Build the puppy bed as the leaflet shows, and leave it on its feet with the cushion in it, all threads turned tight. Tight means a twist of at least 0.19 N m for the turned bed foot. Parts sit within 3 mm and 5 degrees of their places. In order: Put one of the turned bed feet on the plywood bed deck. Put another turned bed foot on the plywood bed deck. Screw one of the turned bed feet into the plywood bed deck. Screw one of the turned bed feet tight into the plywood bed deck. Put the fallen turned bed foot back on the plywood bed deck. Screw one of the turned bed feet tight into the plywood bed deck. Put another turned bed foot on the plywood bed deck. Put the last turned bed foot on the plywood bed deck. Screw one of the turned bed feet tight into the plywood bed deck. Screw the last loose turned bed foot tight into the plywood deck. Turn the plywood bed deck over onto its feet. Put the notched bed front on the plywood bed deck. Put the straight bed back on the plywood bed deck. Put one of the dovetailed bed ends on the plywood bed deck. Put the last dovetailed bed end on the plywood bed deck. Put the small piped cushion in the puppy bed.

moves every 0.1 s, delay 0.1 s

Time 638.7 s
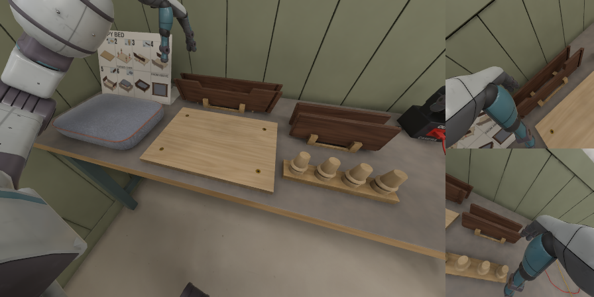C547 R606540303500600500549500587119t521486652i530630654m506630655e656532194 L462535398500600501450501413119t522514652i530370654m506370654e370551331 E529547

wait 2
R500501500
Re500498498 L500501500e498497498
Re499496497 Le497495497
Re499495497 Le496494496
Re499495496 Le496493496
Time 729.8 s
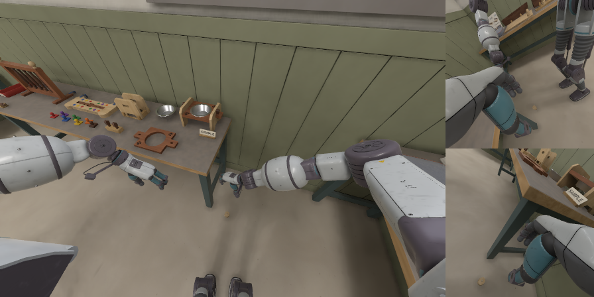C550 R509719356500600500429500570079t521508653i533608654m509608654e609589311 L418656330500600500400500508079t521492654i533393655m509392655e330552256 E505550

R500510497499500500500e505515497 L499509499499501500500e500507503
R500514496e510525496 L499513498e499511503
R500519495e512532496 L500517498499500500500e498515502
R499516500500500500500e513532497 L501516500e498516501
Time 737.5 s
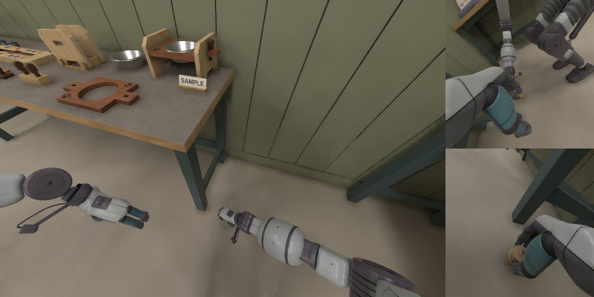C550 R505751314500600500429500570040t521527654i534587655m509588655e602633241 L414643287500600500400500508079t521492654i533393655m509392655e326522228 E505550

Rt503529492i499488497m500487495
Rt503530492i498486497m500486495
Rt502526493
hold
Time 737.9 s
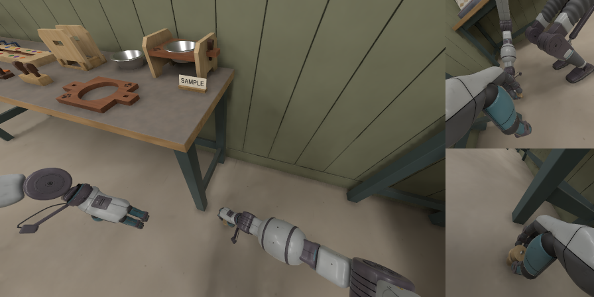C550 R505751314500600500429500570037t522529653i534587655m509587655e602633241 L414643287500600500400500508079t521492654i533393655m509392655e326522228 E505550

Rt501524494
Rt501523494i499488497m499488496
R500499500t502524494i499487497m499487496
R500493500t502526493m500486496
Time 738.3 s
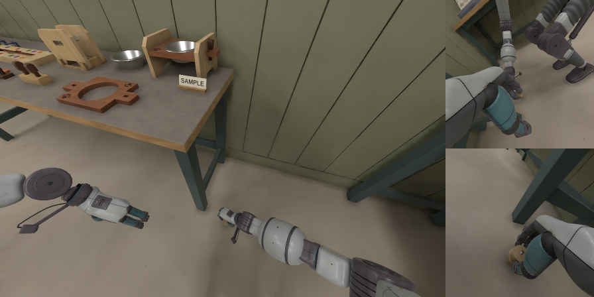C550 R505751314500600500429500570037t522529653i534586655m508586655e602633241 L414644287500600500400500508079t521492654i533393655m509392655e326522228 E505550

R500485500t502527493i498486497
R500474500m500486495
R500466500e519489502
R500458500t503531491i498485496m499484494e522486503
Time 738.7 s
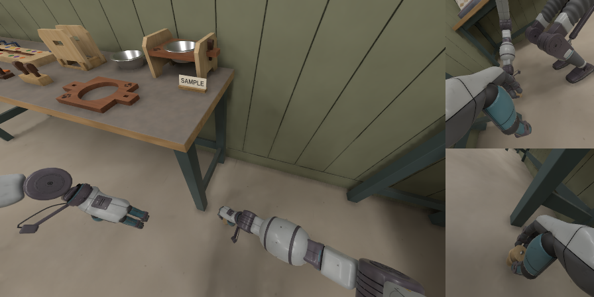C550 R505741314500600500429500570036t522529653i534586655m509586655e607630241 L414643287500600500400500508079t521492654i533393655m509392655e326522228 E505550

R500453500t503534489i498483495m499483494e523485503
R500450499t504538487i497481494m499481493e522485503
R500452500
R500460500
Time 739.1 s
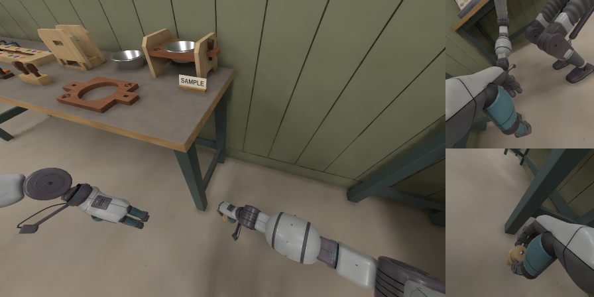C550 R505721314500600501429499570036t522529653i534586655m509586655e616624241 L414643287500600500400500508079t521492654i533393655m509392655e326522228 E505550

R499470500
R499484499
R500494500
hold
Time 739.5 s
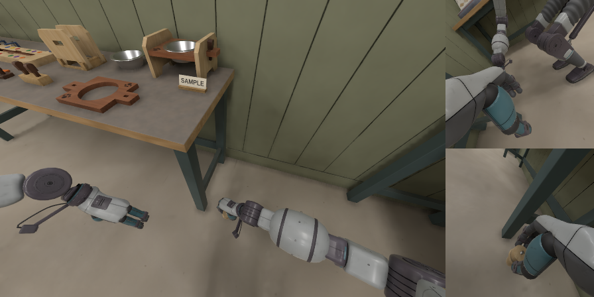C550 R505713314500600500429500570036t522529653i534586655m509586655e619622242 L414643287500600500400500508079t521492654i533393655m509392655e326522228 E505550

Rt504536488
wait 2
R500500501
hold
R500500501
hold
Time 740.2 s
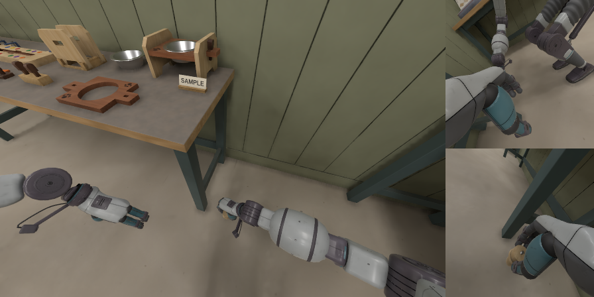C550 R505713314500600500429500570036t522529653i534586655m509586655e619622242 L414643287500600500400500508079t521492654i533393655m509392655e326522228 E505550

hold
R500500500
R500499500 L500499500
R500496500e499498498 L500497500e500497500
R500493501e497495494 L500493500e500495499
R500489501e495492492 L500489500e500492498
R500486500e495489491 L500486500e499490497
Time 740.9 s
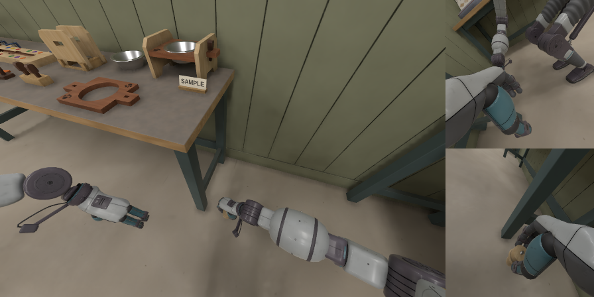C550 R505713315500600500429500570036t522529653i534586655m509586655e618622241 L414644288500600500400500508079t521492654i533393655m509392655e326522228 E505550

R500482500e495486492 L500483500e499488496
R500479501e495482492 L500480500e499486495
R499477500e495480492 L500477500e499484494
R500474501e496478493 L500474500e499481494
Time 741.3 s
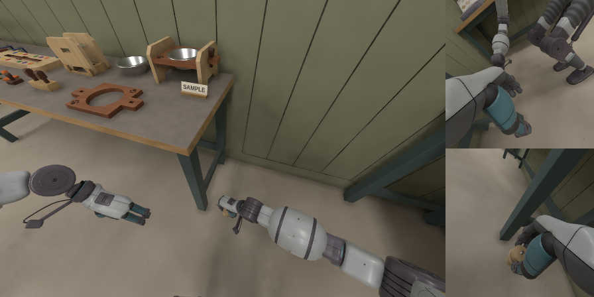C550 R505714319500600500429500570036t522529653i534586655m509586655e616625241 L414645291500600500400500508079t521492654i533393655m509392655e326526230 E505550

R500473500e497478493 L500473501e499480494
R501475500e497478494 L500475500e499481494
R500478500e497478495 L500478500e499484495
R500478500e497478495 L500478500e499484495
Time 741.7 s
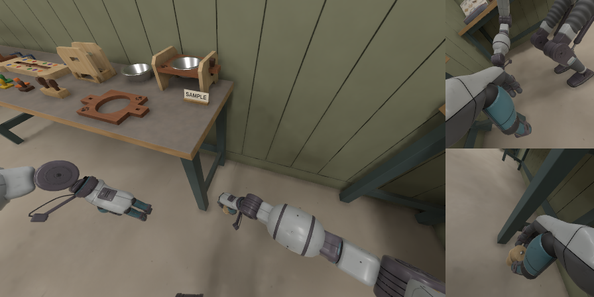C550 R506714322500600500429500570036t522529653i534586655m509586655e615625242 L414644294500600500400500508079t521492654i533393655m509392655e326528230 E505550

R500477500501500500500e497478496 L500478500e499484495
R500477500e498478496 L500478500e500483495
R500480500e497479497 L500480500e500485496
R500479500e497480497 L500479500e500484496
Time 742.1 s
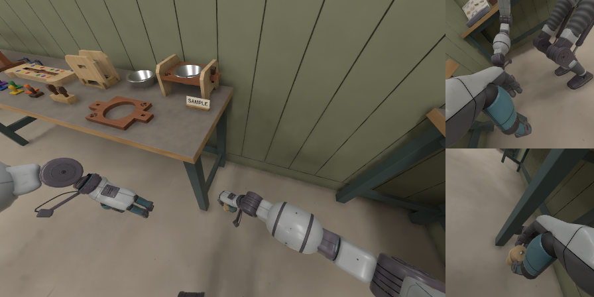C550 R506715325500600501429499570036t522529653i534586655m509586655e614628243 L415645298500600500400500508079t521492654i533393655m509392655e326533232 E505550

R500479500t503535488m499482493e497480497 L500479501501500500500e500484496
R500478500e497480497 L500478501e500483496
R500478501e497480498 L500479500e500484496
R500479500e498480498 L500480500e500484497
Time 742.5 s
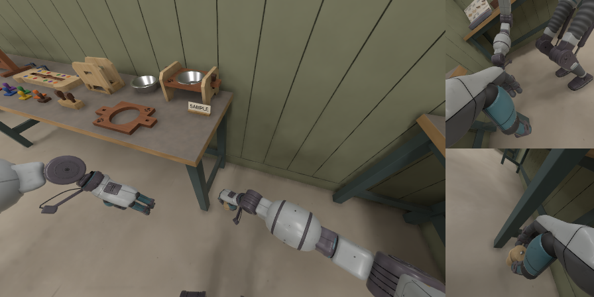C550 R506715328500600501429499570036t522529653i533586655m508586655e614627244 L415646300500600501400500508079t521492654i533393655m509392655e326534232 E505550

R500479500t503537488e498480498 L500480500e500484497
R500478500e498480498 L500478499e500483497
R500477501e498480498 L500476501e500482497
R500478500e498480498 L500478501e500483498
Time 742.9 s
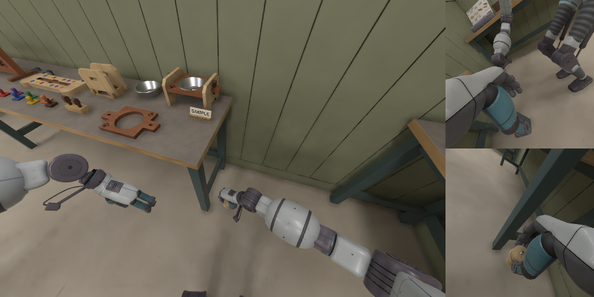C550 R506715330500600501429499570036t522529653i533586655m508586655e613628245 L415646302500600501400500508079t521492654i533393655m509392655e326536233 E505550

R500479500e498480498 L500480500e500484498
R500478500e498480498 L500478500e500482497
R500477500e498479498 L500477501e500481497
R500476500e499478498 L500476500e500481497
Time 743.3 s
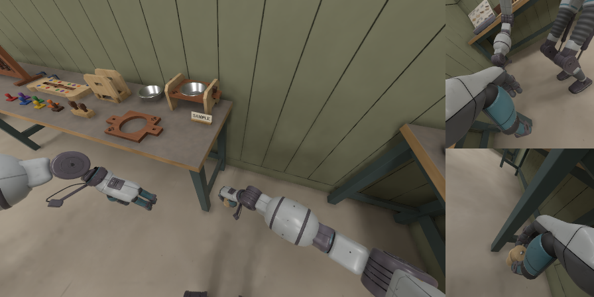C550 R506715332500600501429499570036t522529653i533586655m508586655e613629246 L415646304500600501400500508079t521492654i533393655m509392655e327537234 E505550

R500477500e498478499 L500478500e500482497
R500477501e498478499 L500476501e500482497
R501476502e498478499 L500476501e500481497
R501477501e498478498 L500477500e500482497
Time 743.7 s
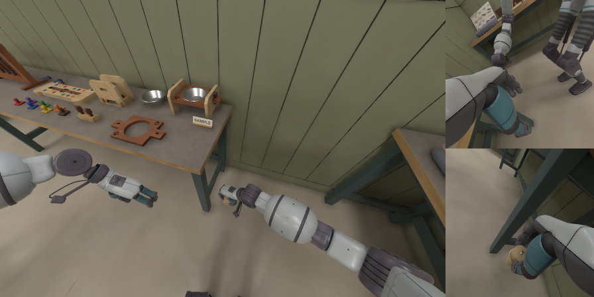C550 R507716335500600501429499570036t522529653i533586655m508586655e612629248 L416646307500600501400500508079t521492654i533393655m509392655e327539236 E505550

R500477500e498478498 L500478500e500483497
R499477500e498478498 L500478499e500483496
R500478501t503536488e497477499 L500478501e500484496
R500477500e497476498 L500478500e500484496
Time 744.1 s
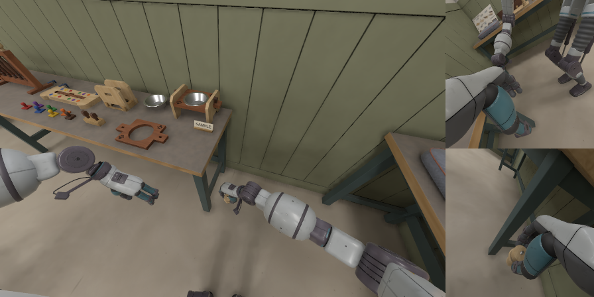C550 R507716339500600501429499570036t522529653i533586655m508586655e612632251 L416647310500600501400500508079t521492654i533393655m509392655e327544238 E505550

R500475501e497475498 L500476501e500483495
R500475501e497475498 L500476500e500483495
R500478500e497475498 L500477500e501485495
R500479500e496475498 L500478500e501487494
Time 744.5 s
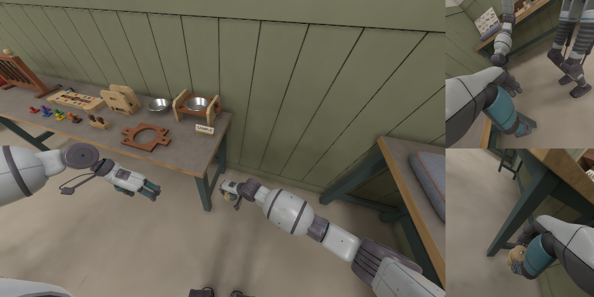C550 R507717343500600501429499570036t522529653i533586655m508586655e611631254 L416648315500600501400500508079t521492654i533393655m509392655e328547240 E505550

R500478500e496474497 L500479500e501488493
R500478500e495474497 L500479500e501489493
R500479500e495474496 L500479500500500500500e502489493
R500482498e494475496 L500481499e502492492
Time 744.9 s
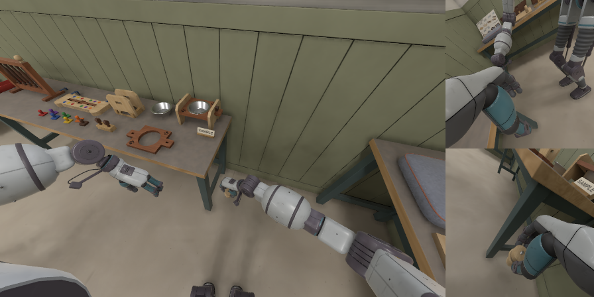C550 R508720349500600501429499570036t522529653i533586655m508586655e610632259 L417650321500600501400500508079t521492654i533393655m509392655e329553243 E505550

R500485498e493475495 L500485499e503495492
R499489498e492479495 L500489499e503498493
R499493497e494487495 L500492499e503500495
R500498495499500500500e496495495 L500497498499500500500e502502496
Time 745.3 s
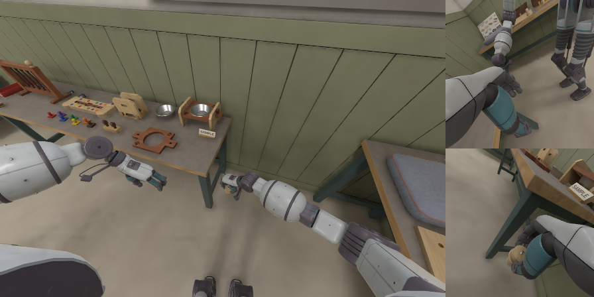C550 R508724357500600501429499570036t522529653i533586655m508586655e607634266 L417655329500600501400500508079t521492654i533393655m509392655e331563249 E505550

R500501496e498501496 L500500498499500500500e501503498
R500498500500500500500 L500498500
hold
hold
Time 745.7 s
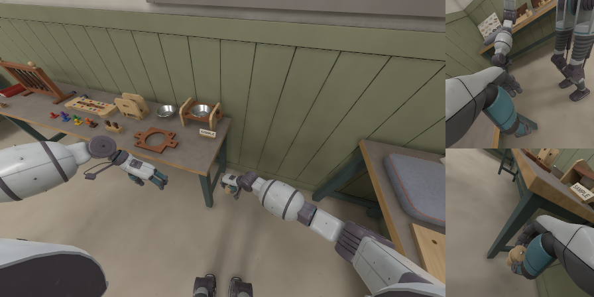C550 R508727356500600499429500570036t522529653i533586655m508586655e607635265 L417656329500600500400500508079t521492654i533393655m509392655e331564250 E505550

hold
R501480503499505508500 L516493513496493498500i500501500m500501500
R502460505497510516500 L532486526491486495500t500497500i500504500m500505500
R503446507496513521500 L544480535488481493500
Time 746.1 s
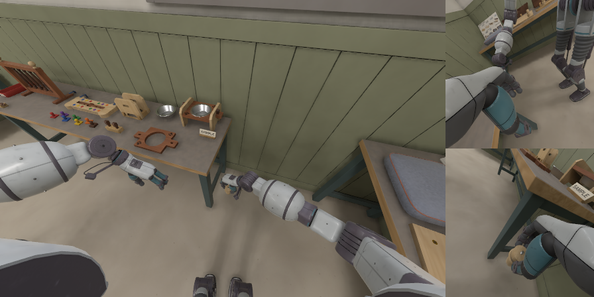C550 R508721357493600499432496573036t522529653i533586655m508586655e611634263 L422655333503600496400503502078t521492654i533393655m509393655e334571253 E505550

R502444507496513523500 L547477538487478493500i500503500m500503500
R502443506496514524500 L546474538485476492500t500497500
R502441505496514525500 L544472537483475491500t501493500i500504500m500504500e520525528
R501441504496514526500 L540471535481475490500t500501500i500501500m499500500e518519527
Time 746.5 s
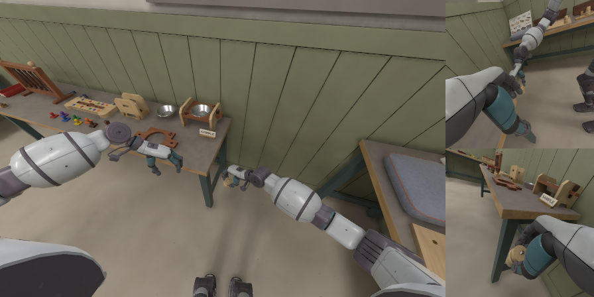C550 R507698359462592498451482585036t522529653i533586655m508586655e619631255 L440645347517596478405510470071t521488654i533397655m509397655e341585264 E505550

R501442505496515526500 L538470533479475489500t500501500m500499500
R500445504495515525500 L533472531477475488500t500501500i500498500
R500442505496515525500 L529471529477475488500
R499442505496514525500 L524473526476477488500
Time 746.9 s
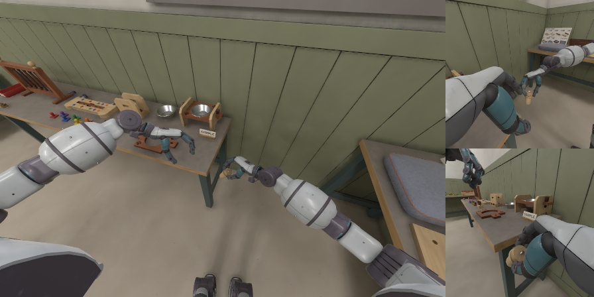C550 R507674361432574503477475594036t522529653i533586655m508586655e621633244 L456632359542582460423508436070t521487654i533397655m509397655e348591274 E505550

R498444503496514525500 L522477523475478487500
R497444503496514525500 L519480522474479487500
R497445503496515525500 L517483520473481487500
R497444503496515525500 L515486519473483487500e508505507
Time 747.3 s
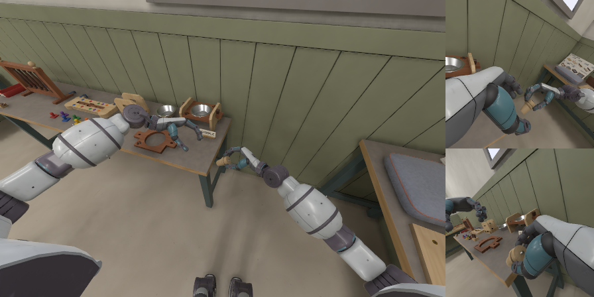C550 R505650363413547515505478597036t522529653i533586655m508586655e612642232 L466622368568555451446492416070t521487654i533397655m509397655e353595278 E505550

R497445503496515525500 L514489517472484487500
R497445503496515525500 L513491516471485487500
R496450502496514524500 L513496513471487487500
R496456502497512520500e424521480 L510497511475489489500
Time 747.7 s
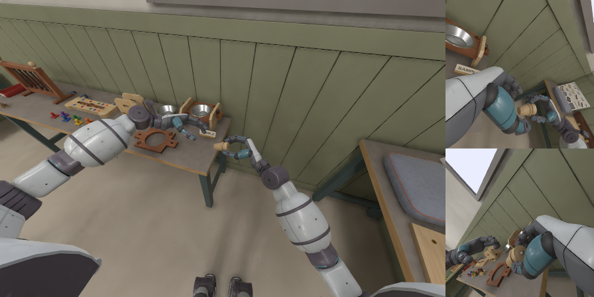C550 R504624365407513534533492594036t522529653i533586655m508586655e583655219 L474616376587516453461462416070t521487654i533397655m509397655e356599281 E505550

R497465502498510516500e446512490 L508498508481492492500
R498480502499506509500e471506495 L505499504489495495500
R499493501499502504500e489502499 L503500502
hold
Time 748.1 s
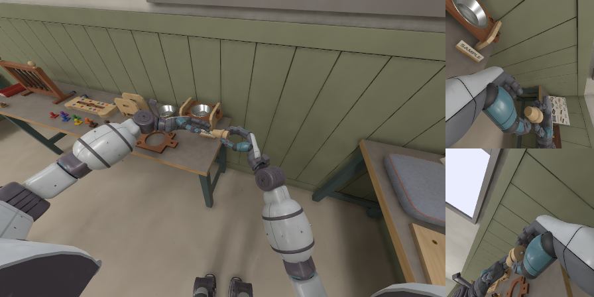C550 R504614366409501542542500591036t522529653i533586655m508586655e569658216 L476615378591500458464450421069t521487654i533397655m509397655e358600281 E505550

hold
hold
hold
R500499500 L499500499
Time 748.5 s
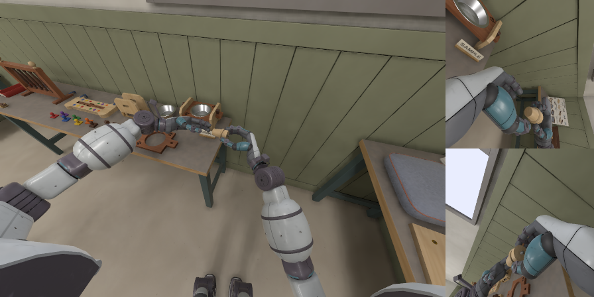C550 R504614366409500542542500591036t522529653i533586655m508586655e569658216 L476615379591500458464450421069t521487654i533397655m509397655e358600281 E505550

R500499500
L500500499
hold
Rt502536488
hold
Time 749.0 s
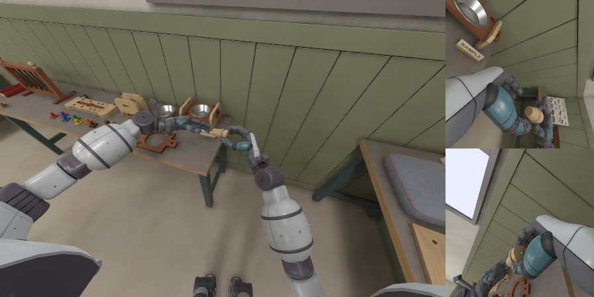C550 R504614366409500542542500591036t522529653i533586655m508586655e569658216 L476615378591500458464450421069t521487654i533397655m509397655e358600281 E505550

B501500498
B502499494
R500499500 L500500500 B503499488
B505498480
